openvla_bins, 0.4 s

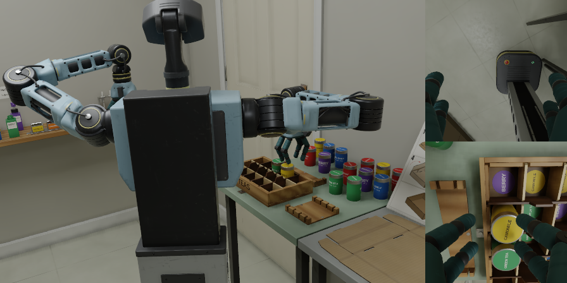R 283 56 1482, 4 95 31, -89 18 -43, 44, tips 19 -30 131, 19 30 131, -19 30 131, -19 -30 131. L -287 -71 1413, 7 95 31, 100 -5 -6, 112, tips 19 66 131, 19 -66 131, -19 -66 131, -19 66 131. Base. Camera 649, -7 -95 -31

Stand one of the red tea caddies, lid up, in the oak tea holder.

199 120 133 128 128 128 101 128 128 128 128 128 128 128 128 128 128 128 128 128 128 128 128 128 128 255 128 128 128 128 128 128 128 128 128 128 128 128 128 128 128
